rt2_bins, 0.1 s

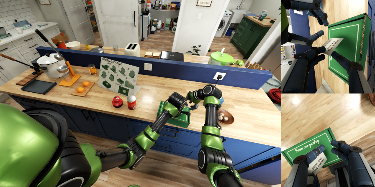R 739 -65 1055, 18 -1 -98, -25 -97 -4, 15, tips 0 -17 146, 12 15 147, -12 15 147. L 677 4 1070, 77 -11 -62, -63 3 -78, 14, tips 0 16 146, 12 -15 146, -12 -14 146. Base. Head 25 45. Camera 110 34 1718, 64 30 -71, 42 -91 0

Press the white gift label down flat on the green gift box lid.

0 128 128 128 128 128 128 226 128 128 128 128 128 128 128 128 128 128 128 125 127 133 129 228 128 128 128 128 128 128 128 128 128 128 128 128 128 128
